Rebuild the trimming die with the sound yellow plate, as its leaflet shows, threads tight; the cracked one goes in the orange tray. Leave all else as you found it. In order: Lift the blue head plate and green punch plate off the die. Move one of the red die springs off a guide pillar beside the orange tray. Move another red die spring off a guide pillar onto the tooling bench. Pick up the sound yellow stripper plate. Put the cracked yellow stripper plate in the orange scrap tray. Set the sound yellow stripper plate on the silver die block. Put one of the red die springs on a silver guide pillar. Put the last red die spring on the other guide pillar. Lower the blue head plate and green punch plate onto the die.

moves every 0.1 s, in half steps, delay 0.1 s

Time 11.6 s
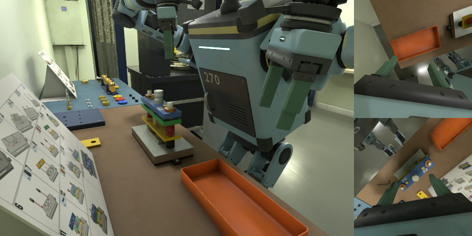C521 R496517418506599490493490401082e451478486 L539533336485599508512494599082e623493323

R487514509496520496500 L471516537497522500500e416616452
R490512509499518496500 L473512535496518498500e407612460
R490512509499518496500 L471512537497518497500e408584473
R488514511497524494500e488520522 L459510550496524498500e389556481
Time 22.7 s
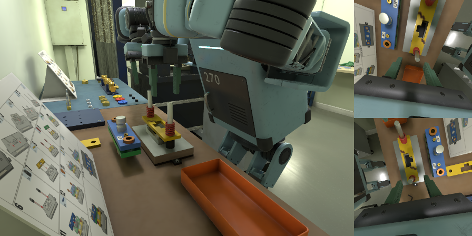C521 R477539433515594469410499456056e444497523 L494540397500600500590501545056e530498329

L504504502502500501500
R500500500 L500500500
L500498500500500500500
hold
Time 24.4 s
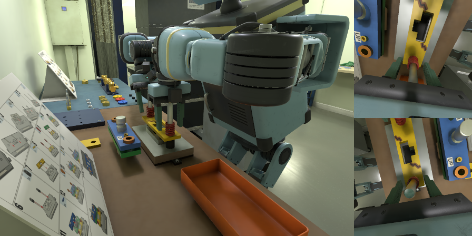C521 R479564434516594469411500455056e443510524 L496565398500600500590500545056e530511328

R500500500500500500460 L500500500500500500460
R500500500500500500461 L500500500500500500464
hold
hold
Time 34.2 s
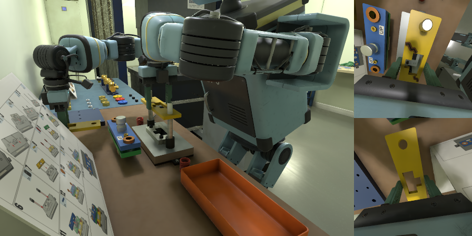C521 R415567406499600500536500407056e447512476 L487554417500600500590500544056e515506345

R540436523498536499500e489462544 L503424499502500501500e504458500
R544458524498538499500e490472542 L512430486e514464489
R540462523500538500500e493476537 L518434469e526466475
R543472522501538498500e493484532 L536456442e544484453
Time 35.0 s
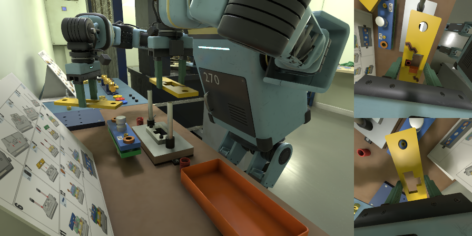C521 R432552416500600500480500402056e443501492 L498535398499600501590500543056e530493331

R547478517500536500500e500484522 L555514409e600524436
R553480516501538498500e500486518 L556516407e607526444
R556478513500538500500e502484514 L556518407e612530452
R560476510500538500500e502482510 L555522409e617528463
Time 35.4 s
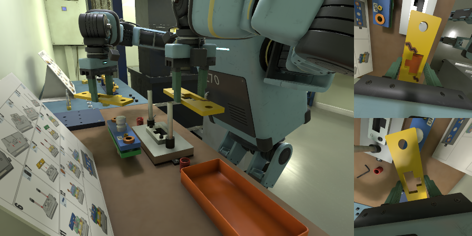C521 R443548420500600500453500412056e443498497 L510539378499600501590500543056e552499317

R565474509500538500500e503480504 L554526411e618526475
R577472503500536500500e505476494 L553534415e618528484
R585468496500536500500e508472484 L551544418e616530492
R594466487500534500500e511468470 L545556424e607528501
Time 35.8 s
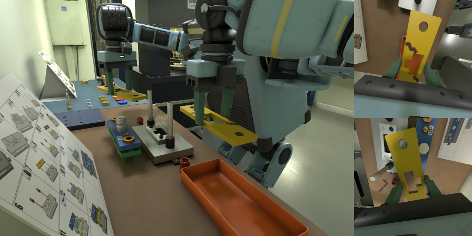C521 R458543421499600500430500429056e443494498 L521547359499600501590500543056e578505310

R600468479500532500500e516466456 L542568431e592526509
R599470477498528499500e521464450 L534578446e572522512
R592480477498524499500 L525586459e554520512
R568500485500518500500 L514578476e528512507
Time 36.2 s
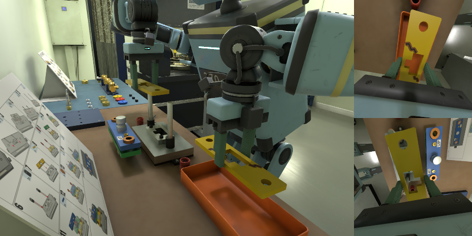C521 R480538417499600500415499447056e447487489 L530563345499600501590500543056e599511312

R543516490501512498500 L505560489
R520514497501506498500 L499530497500500500500
hold
hold
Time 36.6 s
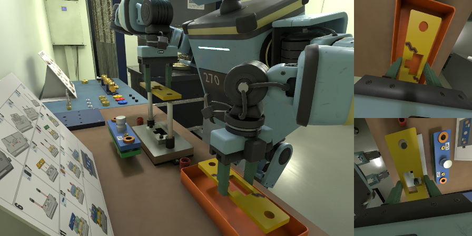C521 R488540415500600500411500454056e449486482 L531575342499600501590500543056e603514313

hold
hold
hold
R499508502498500499500 L499518502498500499500
R501518503 L498542504496500498500
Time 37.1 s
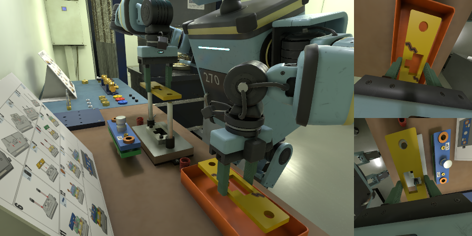C521 R488540415500600500411500454056e449486482 L531575342499600501590500543056e603514313

R501516503 L498548504
R499508502 L497540501498500499500
R502506501 L502528501
R502504501 L502516501
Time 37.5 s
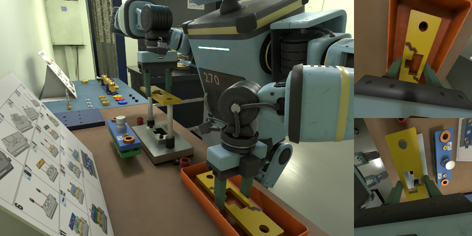C521 R487544415500600500411500454056e448488483 L530585343501600499590500543056e600516312

R502500501 L500506500
R499498502
L502500501
hold
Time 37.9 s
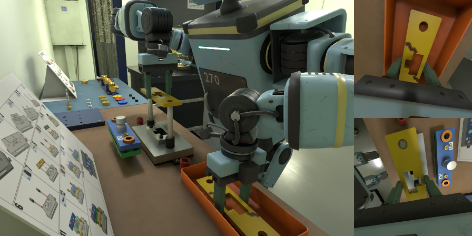C521 R488546416500600500411500454056e448489482 L530587343500600499590501543056e600517312

R500498500 L502504501499498497510
R502518501 L502504501499498497509
R502542501
R500556500
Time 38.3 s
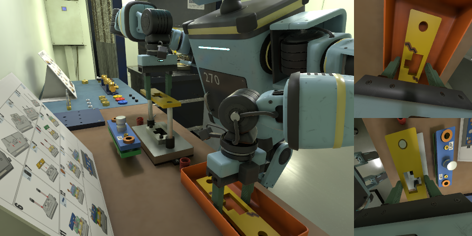C521 R488549416500600500411500454056e447492482 L530587343500600499590500544065e600517312

R500556500 L500498500
R500556500 L500482500
R500554500e498526495 L500460500
R502546501e498522495 L500440500
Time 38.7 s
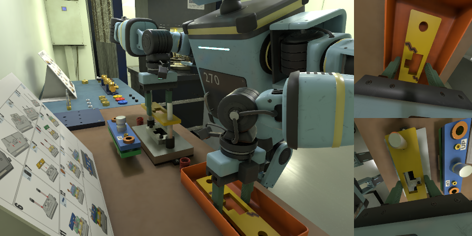C521 R487561415500600499411500454056e446498481 L530586343501600499590500544065e600517312

R502534501e499516497 L502434501
R502526501e499514497 L502444501
R500514500e501508498 L500456500
R500508500e498506499 L499478502
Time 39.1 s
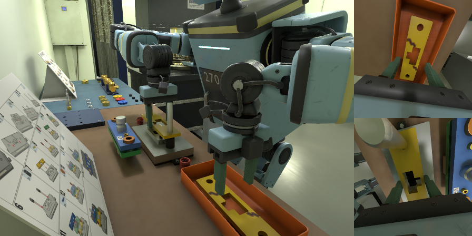C521 R488570415500600499411500454056e446502480 L530573343501600499590500544065e601513312

Re500498500 L500492500
R500498500
hold
hold
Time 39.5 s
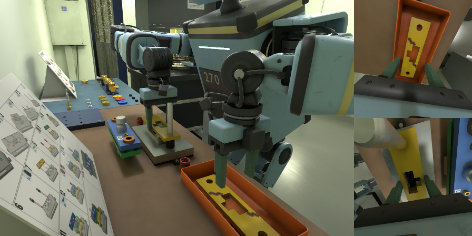C521 R488571415500600500411500454056e446503480 L530570343501600499590500544065e601513312

hold
R500504500500498500516 L485502521500500500491
L469504543
R499502502500500500500 L456506560
